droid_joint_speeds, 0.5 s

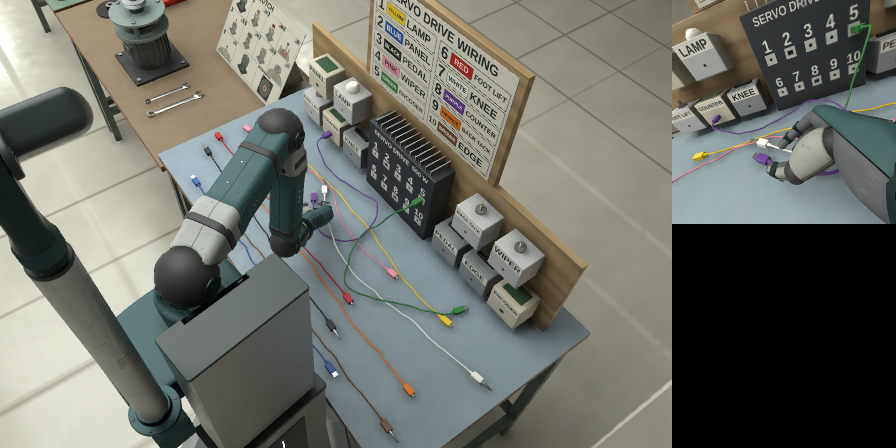R joints 69 74 116 -72 73, 277 -475 847, 76 -38 -53, -49 -87 -8, 14, tips 15 26 124, 15 67 126, 6 43 74. Torso joints 766. Base. Camera -527 183 2158, 44 -40 -80, -68 -73 0

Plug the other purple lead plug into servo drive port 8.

[-0.03, 0.05, -0.14, 0.10, 0.00, 0.86, 0.000, 0.000, 0.000, 0.000, 0.000, 0.000, 0.000, 0.000, 0.000, 0.000, 0.000, 0.000, 0.000]
